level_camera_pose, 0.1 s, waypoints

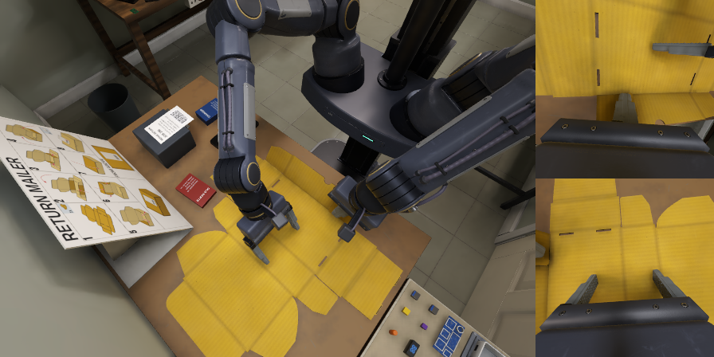R 18 625 159, 37 86 -34, -68 0 -74, 99. L 162 605 225, -18 97 16, -71 -24 66, 0. Base. Camera 643, -1 88 47, 100 2 0
R505656290537586466432500426099 L540651306482597516429476566000 B500500500

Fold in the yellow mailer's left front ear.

R505658290537586466433500426100 L540650302482597516429476566000
